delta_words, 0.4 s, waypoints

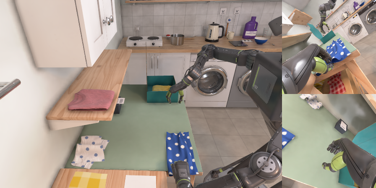R 205 674 1034, -1 100 0, -100 -1 6, 46, tips 15 16 125, 21 78 125, 4 78 125, -13 78 122, -28 81 109. L 178 791 595, 4 82 57, -3 57 -82, 7, tips 15 -34 125, 21 -58 125, 4 -56 126, -12 -56 122, -27 -57 109. Base. Camera 1625, -1 51 86, 100 3 0

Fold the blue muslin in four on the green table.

R right 0 open 1t500500500i500500500m500500500r500500500l500501500 L left 1 up 1 near 2 close 7t500491500i500509500m500509500r500508500l500508500 B500500500
